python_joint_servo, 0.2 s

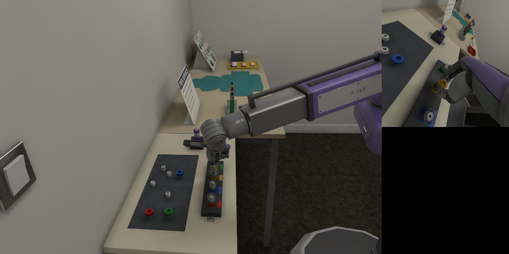R joints -29 78 157 -33 -94 117, 624 196 65, 1 1 -100, 9 -100 -1, 19, tips 15 30 121, 24 64 122, 6 64 123, -8 28 65, -17 31 56. Torso joints 697. Base. Camera 423 1030 671, 28 -84 -46, -96 -29 -6
arm.servo_j([-0.506, 1.368, 0.157, -0.581, -1.635, 2.034])
arm.gripper.move(0.019)
arm.move_thumb(0.015, 0.030, 0.121)
arm.move_index(0.024, 0.064, 0.122)
arm.move_middle(0.006, 0.064, 0.123)
arm.move_ring(-0.008, 0.028, 0.065)
arm.move_little(-0.017, 0.031, 0.056)
torso.move(0.697)
base.move(0.000, 0.000, 0.000)

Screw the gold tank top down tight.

arm.servo_j([-0.464, 1.381, 0.208, -0.414, -1.876, 2.429])
arm.gripper.move(0.004)
arm.move_thumb(0.016, 0.043, 0.117)
arm.move_index(0.023, 0.057, 0.121)
arm.move_middle(0.006, 0.056, 0.120)
arm.move_ring(-0.008, 0.028, 0.064)
arm.move_little(-0.016, 0.031, 0.058)
